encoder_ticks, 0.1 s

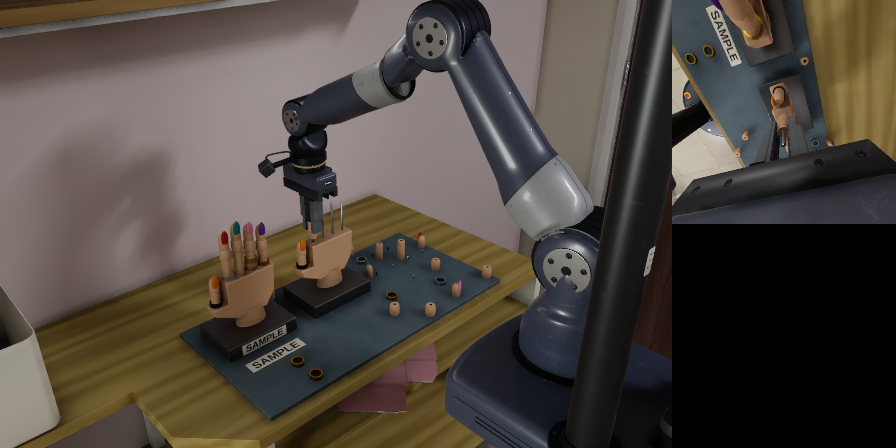R joints -9 45 71 0 65 -81, 580 84 188, 0 0 -100, 100 1 0, 15. Torso joints 550. Base. Camera -308 746 745, 69 -56 -45, -64 -77 -3
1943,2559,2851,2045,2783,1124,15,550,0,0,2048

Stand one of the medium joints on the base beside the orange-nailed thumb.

1943,2567,2858,2045,2769,1124,0,550,0,0,2048
